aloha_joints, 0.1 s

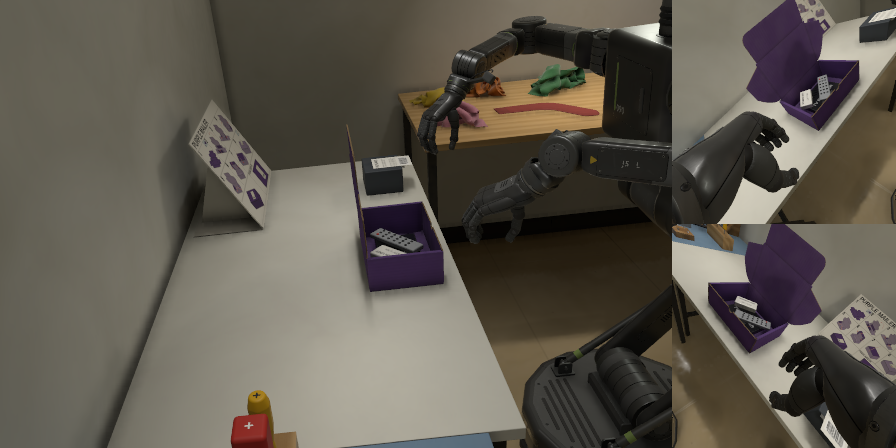R joints 93 75 -95 121 77 -46 29, 435 -244 978, 1 16 -99, 91 41 7, 40, tips 15 19 124, 21 74 125, 4 74 125, -12 74 122, -27 76 109. L joints 97 75 -100 121 78 -44 28, 436 244 979, 1 -16 -99, -91 42 -8, 42, tips 15 -18 124, 21 -76 126, 4 -76 125, -12 -76 122, -27 -78 109. Torso joints 300. Base. Camera 729 1254 1546, 0 -89 -45, -99 5 -10
[1.700, 1.315, -1.739, 2.114, 1.365, -0.775, 0.494, 0.44, 0.015, -0.018, 0.124, 0.021, -0.076, 0.126, 0.004, -0.076, 0.125, -0.012, -0.076, 0.122, -0.027, -0.078, 0.109, 1.626, 1.315, -1.658, 2.120, 1.345, -0.802, 0.504, 0.41, 0.015, 0.019, 0.124, 0.021, 0.074, 0.125, 0.004, 0.074, 0.125, -0.012, 0.074, 0.122, -0.027, 0.076, 0.109, 0.300, 0.000, 0.000, 0.000]

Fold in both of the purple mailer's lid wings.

[1.668, 1.267, -1.710, 1.952, 1.528, -0.708, 0.463, 0.34, 0.015, -0.019, 0.124, 0.021, -0.072, 0.126, 0.004, -0.072, 0.125, -0.012, -0.073, 0.122, -0.027, -0.077, 0.109, 1.593, 1.264, -1.628, 1.952, 1.512, -0.725, 0.462, 0.36, 0.015, 0.022, 0.124, 0.021, 0.071, 0.125, 0.004, 0.073, 0.125, -0.012, 0.072, 0.122, -0.027, 0.074, 0.109, 0.300, 0.000, 0.000, 0.000]
